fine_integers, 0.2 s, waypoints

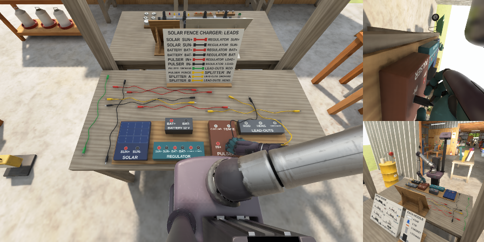R 272 -100 928, 77 28 -57, -34 94 -1, 13, tips 17 27 106, 17 67 107, 6 43 74, -9 40 68, -21 40 59. Base. Head 0 62. Camera 4 151 1643, 47 0 -88, 0 -100 0
27241,-9999,92758,-3845,21551,1920,1303,1698,2689,10625,1745,6672,10730,640,4312,7438,-938,4010,6838,-2136,3978,5850,0,0,0,-8,10810

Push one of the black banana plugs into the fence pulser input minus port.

27363,-9940,92686,-3826,21596,1950,1334,1717,2619,10621,1697,6750,10682,628,4339,7607,-938,4010,6738,-2136,3878,5950,7,41,4,-7,10808
